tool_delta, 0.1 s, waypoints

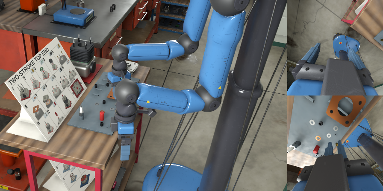R -44 886 1228, 0 100 0, 88 0 48, 19. L -3 785 799, 0 100 0, -13 0 99, 94. Base. Camera 1775, 5 58 81, 100 -8 0

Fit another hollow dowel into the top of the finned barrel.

R468501516500500493500 L500500500499500501500 B500500500
